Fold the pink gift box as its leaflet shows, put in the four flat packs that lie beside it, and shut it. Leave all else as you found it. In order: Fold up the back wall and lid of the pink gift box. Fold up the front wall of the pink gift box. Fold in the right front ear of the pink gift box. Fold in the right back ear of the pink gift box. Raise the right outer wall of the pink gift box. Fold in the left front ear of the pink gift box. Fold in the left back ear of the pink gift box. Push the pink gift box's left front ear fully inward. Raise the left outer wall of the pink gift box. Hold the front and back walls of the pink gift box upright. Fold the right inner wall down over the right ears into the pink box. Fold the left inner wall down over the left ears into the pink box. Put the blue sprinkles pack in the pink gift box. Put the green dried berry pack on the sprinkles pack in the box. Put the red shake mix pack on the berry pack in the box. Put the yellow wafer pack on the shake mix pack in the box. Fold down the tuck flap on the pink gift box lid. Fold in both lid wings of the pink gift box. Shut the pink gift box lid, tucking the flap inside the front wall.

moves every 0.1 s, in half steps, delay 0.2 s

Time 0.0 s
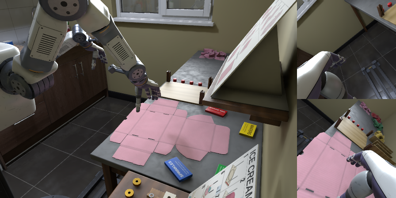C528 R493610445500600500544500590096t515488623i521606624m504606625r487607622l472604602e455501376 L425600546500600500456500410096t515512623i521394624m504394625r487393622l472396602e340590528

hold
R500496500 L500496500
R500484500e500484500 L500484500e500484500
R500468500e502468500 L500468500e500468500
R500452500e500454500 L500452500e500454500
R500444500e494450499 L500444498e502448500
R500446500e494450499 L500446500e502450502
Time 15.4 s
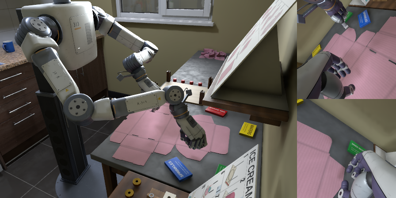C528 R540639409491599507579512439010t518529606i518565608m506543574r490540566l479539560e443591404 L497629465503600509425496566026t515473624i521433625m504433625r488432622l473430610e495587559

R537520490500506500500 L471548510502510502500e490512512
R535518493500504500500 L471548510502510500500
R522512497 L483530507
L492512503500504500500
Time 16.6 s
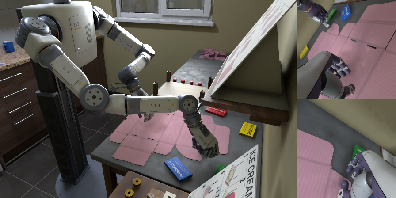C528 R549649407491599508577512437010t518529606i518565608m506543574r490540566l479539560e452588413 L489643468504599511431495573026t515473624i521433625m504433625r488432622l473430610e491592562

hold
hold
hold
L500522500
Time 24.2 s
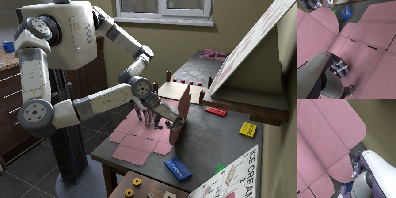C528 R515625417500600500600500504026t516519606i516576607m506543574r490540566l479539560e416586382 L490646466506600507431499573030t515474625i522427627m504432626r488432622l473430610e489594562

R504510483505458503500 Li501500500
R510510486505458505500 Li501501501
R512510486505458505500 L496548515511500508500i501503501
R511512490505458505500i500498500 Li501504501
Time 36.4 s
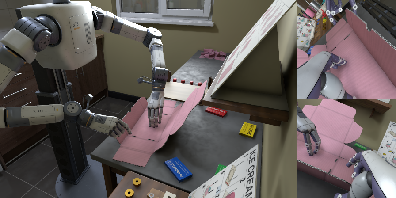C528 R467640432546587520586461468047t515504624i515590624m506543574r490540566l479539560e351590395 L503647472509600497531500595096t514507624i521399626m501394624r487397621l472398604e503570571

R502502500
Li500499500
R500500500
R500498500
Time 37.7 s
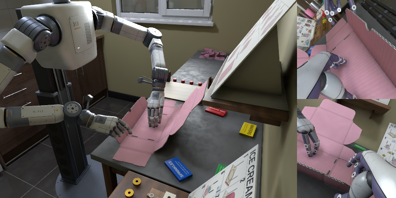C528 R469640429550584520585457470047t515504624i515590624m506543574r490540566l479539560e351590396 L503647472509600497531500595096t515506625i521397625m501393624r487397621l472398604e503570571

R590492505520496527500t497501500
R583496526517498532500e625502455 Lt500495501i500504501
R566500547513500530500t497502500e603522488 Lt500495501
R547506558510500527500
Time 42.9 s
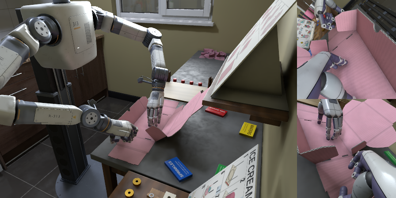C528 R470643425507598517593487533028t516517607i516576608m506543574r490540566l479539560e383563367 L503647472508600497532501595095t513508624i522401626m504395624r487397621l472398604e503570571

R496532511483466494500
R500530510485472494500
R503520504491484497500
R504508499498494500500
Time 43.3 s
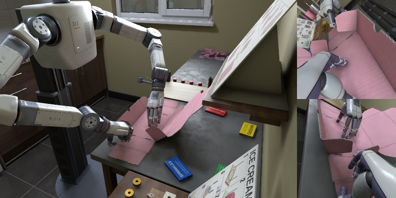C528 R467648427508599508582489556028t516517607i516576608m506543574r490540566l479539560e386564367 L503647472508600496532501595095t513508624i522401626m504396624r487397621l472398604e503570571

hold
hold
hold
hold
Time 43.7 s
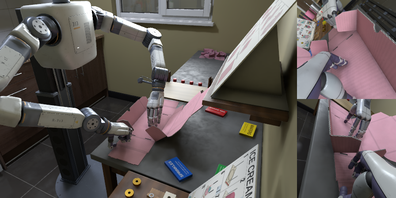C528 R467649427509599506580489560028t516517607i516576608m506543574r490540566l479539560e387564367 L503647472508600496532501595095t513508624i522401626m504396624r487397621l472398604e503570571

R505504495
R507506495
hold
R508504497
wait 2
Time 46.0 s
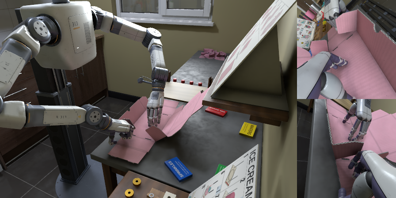C528 R468648433508600504585491553032t517513609i516576608m506543574r490540566l479539560e386570369 L503647472508600496532501595095t513508624i522402626m504396624r487397621l472398604e502571571

R527468520502532498500t500509495e500528512
R525480518504522497500t502510494
R520496511502508500500 Lm501499501
R510520499502490500500
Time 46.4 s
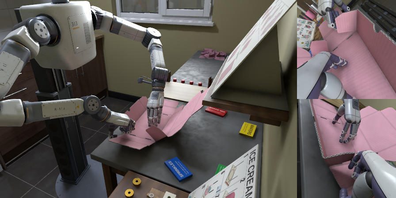C528 R469641434509600502593491535029t514516607i516576608m506543574r490540566l479539560e385573370 L503647472508600496532501595095t513509624i521402626m503397624r487397621l472398604e502571571

R502540486502476500500t503506497
R493550481502468500500t503504497
R489546483504468499500
R495528491502478500500t502501499
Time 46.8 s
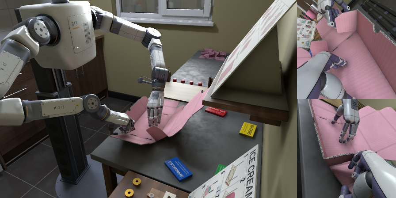C528 R467644433509600503590491542024t516521605i516577607m506543574r490540566l479539560e384569369 L503647472508600496532501595095t512509624i521402626m503396624r487397621l472398604e502571571

R499512494t502499500
Rt501497501
Rt499495502
hold
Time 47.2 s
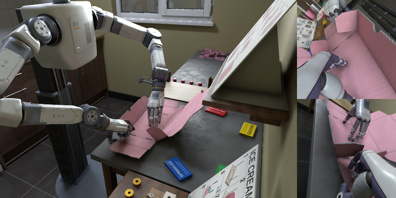C528 R466648432509599505584490553022t518523604i516577607m506543574r490540566l479539560e385567368 L503647472508600496532501595095t513508624i522401626m504396624r487397621l472398604e503571571

R503504491499506496500t498497501
R496506486497518490500 L501542508
R491506481496526484500 L501540508
R490504477495530483500
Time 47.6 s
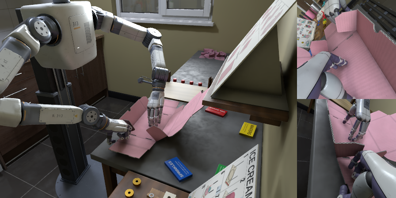C528 R465648431511599504585488551027t516518606i516577607m506543574r490540566l479539560e382568369 L503647472508600496532501595095t513508624i522401626m504396624r487397621l472398604e503570571

R492502475493530483500
R494502475493530483500
R496502472490530485500
R495502468488532490500
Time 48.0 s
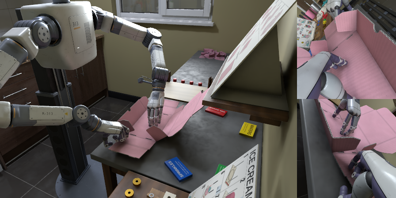C528 R463648427523597497592480534027t516518606i516577607m506543574r490540566l479539560e370572373 L503647472508600496532501595095t513508624i522401626m504396624r487397621l472398604e502570571

R497502468487532494500
R501502465487532496500
R503500463485532496500e487528520
R503498463485532496500e489530522
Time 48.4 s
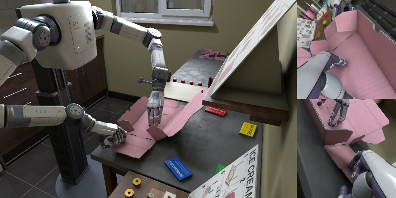C528 R462648420527595483596475515027t516518606i516577607m506543574r490540566l479539560e364577378 L503647472508600496532501595095t513508624i522401626m504396624r487397621l472398604e502570571

R509500468487528496500e495532523
R522502472491520497500
R529498479496510499500
R528492488501502496500
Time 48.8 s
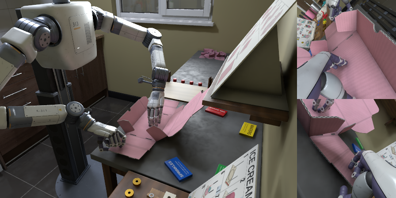C528 R462647413526592470596472497027t516518606i516576607m506543574r490540566l479539560e363583382 L503647472508600496532501595095t513508624i522401626m504396624r487397621l472398604e503570571

R524476496503492493500
R521456507508482497500
R521442519510472502500
R521436529515466506500t500499500
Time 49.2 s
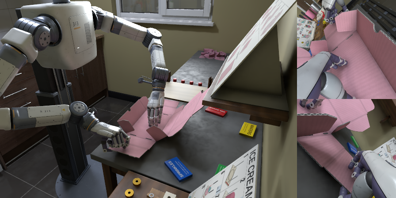C528 R467643412529591470595469498027t516518606i516576607m506543574r490540566l479539560e365581380 L503647472508600496532501595095t513508624i522401626m503396624r487397621l472398604e503570571

R523434545516462510500
R530430562514462514500
R539432581512462514500
R543442595510460515500
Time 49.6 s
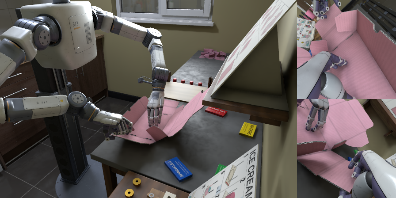C528 R470630420530594486595473518028t516517606i516576607m506543574r490540566l479539560e372569371 L503647472508600496532501595095t513508624i522401626m504396624r487397621l472398604e502570571

R544460603508460513500
R544476605503462510500
R544494603501468508500
R543510595499474506500
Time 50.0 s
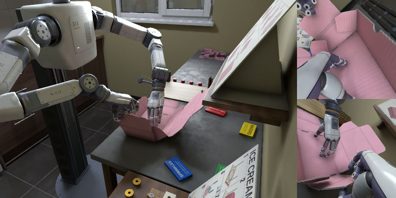C528 R478619440523597498589479541028t515517607i516576607m506543574r490540566l479539560e389579373 L503647472508600496532501595095t513508624i522401626m504396624r487397621l472398604e502570571

R533516572499482504500t502501500e572546538
R520512537500488502500e539520518
R498504488500492502500e498480484
R476496435499490504500e456434452
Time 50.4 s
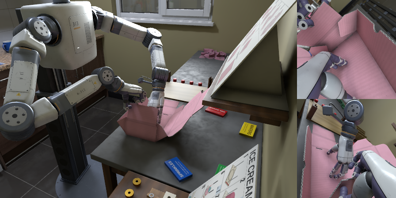C528 R484620458520598500581483556028t516517607i516576607m506543574r490540566l479539560e404588380 L503647472508600496532501595095t513508624i522401626m504396624r487397621l472398604e503570571

R460500399495486507500 L501536506
R455514388495482509500 L501528506
R453542390494482511500 L501506508512496500500t502488502i499501500m501503501r500505500l500504502
R456562397493480509500 L501472508510492502500t502473503i499509502m501507502
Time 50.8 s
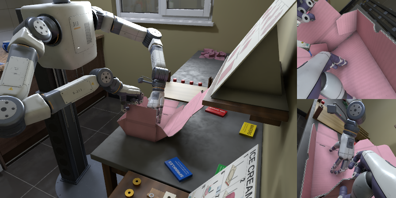C528 R480619448518598500577486562027t517517607i516576607m506543573r490540566l479539560e396577372 L503647472508600496532501595095t513508624i522401626m503396624r487397621l472398604e503570571

R457544414495484507500 L503446508505484503500t503459500i499518503m501512502
R459498429t499500500 L503434510497476507500t502462495i500517501m500511501
R482462460t499494508i499510512 L503438520494468511500t502475494i500512500m500508500r500502500l500501501e498472543
R525452506t499487515i499521518 L506444525492466513500t499527499i501495496r500508500l500505503
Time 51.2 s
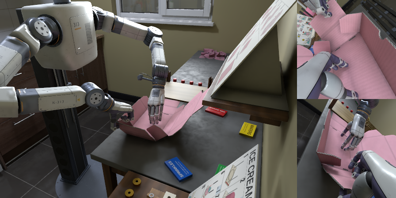C528 R469628426512599498569493572027t517517607i516576607m506543574r490540566l479539560e381555365 L503640473506600499525499597050t516475626i520416629m504404626r487402621l472402605e503566575

R555466540t498478516i499523514 L508450527492468513500i501485496m500502499l500507503
R544486536t500481509 L507472519495480509500i500489496l500505502
R519498515t501489502 L503490508i500493498
Rt500496499 L496500501500498500500
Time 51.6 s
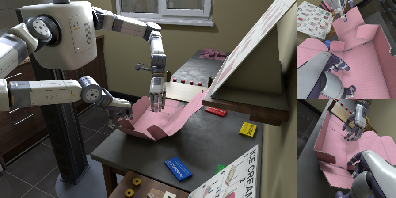C528 R474620427512599498569493572058t515499625i515600625m506543574r490540566l479539560e386560365 L504629478498600494503506600062t515490625i521415626m504411625r488409621l472407608e502562585

hold
hold
R502502502
hold
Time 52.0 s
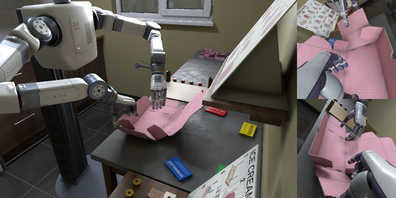C528 R474619428512599498569493572066t515492624i515602625m506543574r490540566l479539560e386560366 L504629478498600494500506600070t515496624i521411625m504411625r488410621l472408608e501563585

L500502500
hold
R510500515500496500500 L501490510498494502500
R540498549497486505500 L505466534493480507500
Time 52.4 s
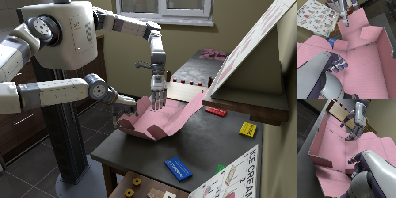C528 R475620428512599498569493572066t515491624i515602625m506543574r490540566l479539560e387560366 L504629479498600494501506600070t515496624i521411625m504411625r488410621l472408608e501563585

R565498581495476507500 L508452553490468512500
R580500599493470509500 L506466554488462512500
R575506594493468509500 L501488544487462510500
R563514580493470507500t500502501 L496500539487460508500
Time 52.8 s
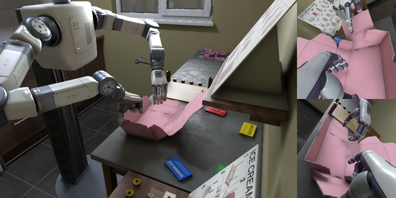C528 R483619439509600497560497580067t515490623i515602625m506543574r490540566l479539560e405573371 L505622485494599488485510598070t515496624i521411625m504411625r488410621l472408608e496561597

R543530558495476505500 L494502539487460506500
R524560537496486503500 L488502544486460504500
R511586521 L487504546488460502500
R503600510 L485506549488460502500
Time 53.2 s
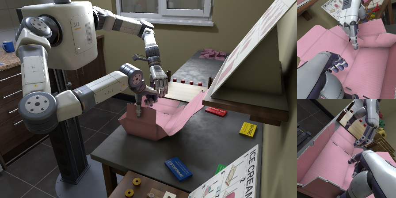C528 R494624453505600494544503590066t515491624i515602625m506543574r490540566l479539560e423581381 L504622493493597477458518589070t515496624i521411625m504411625r488410621l472408608e486565608

R501588506502500500500 L483508549488458502500
R501552504t501504501 L481512551488458502500
R495534495t500507502 L482516553490460501500
Rt500509502 L481518551490462501500
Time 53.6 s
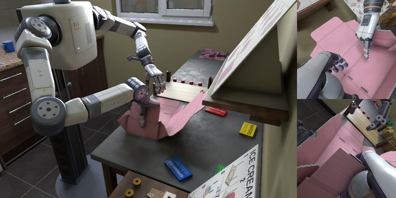C528 R496638457506600493543503590071t515486622i515602625m506543574r490540566l478539560e423587385 L501622503500595468434524571070t515496624i521411625m504411625r488410621l472408608e473570619

Rt500510503 L484516541492468501500
Rt500511503 L491510522496480501500
Rt500512503
Rt499513503 L504500497
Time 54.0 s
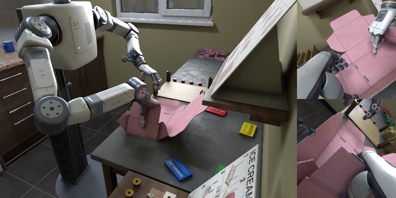C528 R496639457506599491542506590071t516486622i515602625m506543574r490540566l478539560e424587385 L497625513508592463419528552070t515496624i521411625m504411625r488410621l472408608e463570625

Rt499513503
Rt499514503
Rt499513503 Lt500501500i500498500m500503500
Lt500506501i498493501m500520493r500513498l500505501
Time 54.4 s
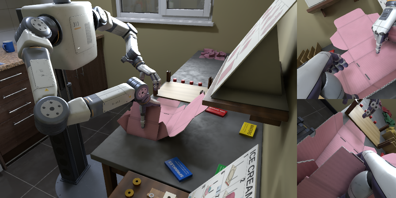C528 R496639457506599490542506590070t516487623i515602625m506543574r490540566l478539560e424587385 L497625514508592463418528550070t515496624i521411625m504411625r488410621l472408608e463570625

Rt498511502 Lt500511500i496488500m501537476r501536486l503525501
Rt498510502l501500500 Lt500514499i495487499m501538461r502547461l507549484
Rt498509501 Lt500510498m501523459r502532454l506545461
Lm501508478r501513466l503524455
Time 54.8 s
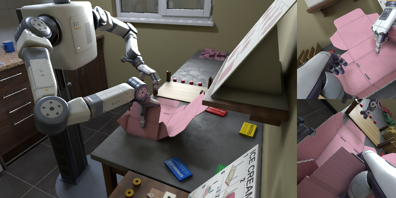C528 R496639456506599490542506590070t516488623i515602625m506543574r490540566l478539560e424587385 L497625514508592463418528551069t515504625i518400626m505441609r488437612l475426610e463570625

Rt497509501 Lm501503493l500504470
Rt497507501 Lm500501496r500500496l500499490
Lm500500496r501500498l501500498
Rt499502501 Lr501500498l501500498
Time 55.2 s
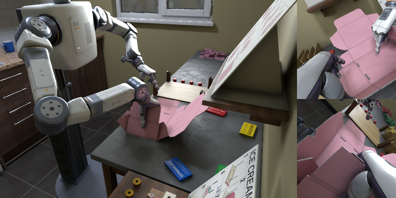C528 R496639456506599490542506591068t516490623i515602625m506543574r490540566l479540560e424587385 L497625514508592463418528551070t515512623i516396624m506457578r490460570l479462563e463570625

Rt499502501i501501500m500500505r500500501 Lr500500498
Rt499502501i503502500m499506524r500499515l501498506 Lr500500498
Rt500503501i505503500m498530544r498510540l501502528 Lr500500498l500499499
Rt500504501i505502500m495553542r497547553l497526546
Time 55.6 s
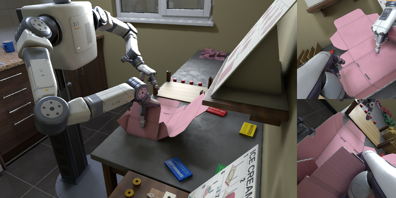C528 R496639457506599490542506591073t515485622i515603625m507543578r490540567l479539560e424587385 L497625514508592463418528551071t515512623i516396624m506456575r490460568l479462561e463570625

Ri503501500m498548524r496562537l492556537
Rm502529506r500549513l494561512
Rt499505502m502516500r501524500l499536497
Rt499505502r501511499l501516494
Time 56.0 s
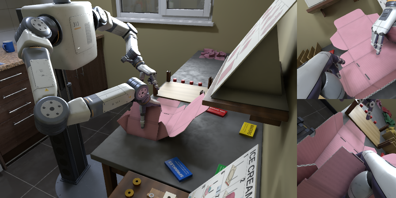C528 R496639457506599490542506591096t516484622i521605624m502594626r487590623l472578610e424587385 L497625514508592463418528551071t515512623i516396624m506456575r490460567l479461560e463570625

Rt499507503r500506499
Rt500510503m500502500
Rt500510503l500502499
Rt500510503
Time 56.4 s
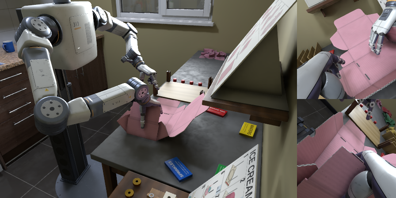C528 R496639457506599490542506591096t515482621i521605624m504606625r488606622l472602603e424587385 L497625514508592463418528551071t515512623i516396624m506456575r490460567l479461560e463570625

Rt500511504
hold
Rt500512504
R493526491t500512504
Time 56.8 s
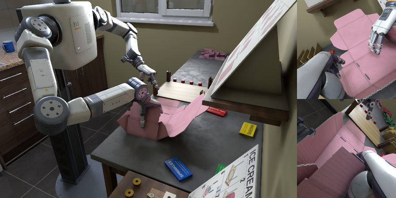C528 R496639457506599490542506591096t515484622i521605624m504606625r488607622l471604602e424587385 L497625514508592463418528551071t515512623i516396624m506456575r490460567l479461560e463570625

Rt500512503
Rt500512503
hold
hold
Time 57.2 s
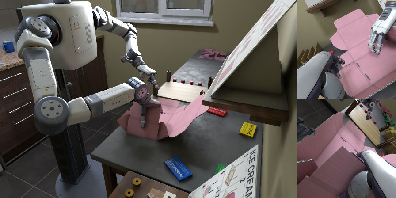C528 R496639457506599490542506591096t515487623i521605624m504606625r488607622l471604602e424587385 L497625514508592463418528551071t515512623i516396624m506456575r490460567l479461560e463570625

Rt499512503
Rt499511503
Rt499510502
hold
Rt499509502
hold
Rt499508502
Rt499507501
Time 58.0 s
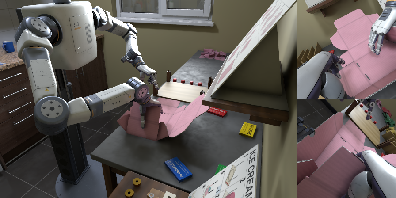C528 R496639457506599490542506591096t515487622i521605624m504606625r488607622l471604602e424587385 L497625514508592463418528551071t515512623i516396624m506456575r490460567l479461560e463570625

Rt499506501
hold
Rt498506501
hold
R493532491t498510502i500497501m500496500r500496500l501498501 L500510498498500498500t500488501i499507501
